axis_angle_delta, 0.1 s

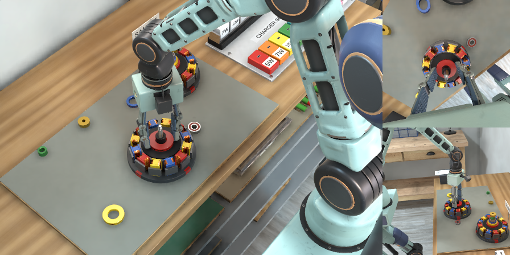R 461 40 86, -1 1 -100, -51 -86 0, 56. Base. Camera -116 623 1106, 41 -49 -77, -77 -64 0

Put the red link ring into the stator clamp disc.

position: 0.0 0.0 -0.1; rotation: 0.19 -0.97 0.16 0.1; gripper: 4.7
base: 0.0 0.0 0.0
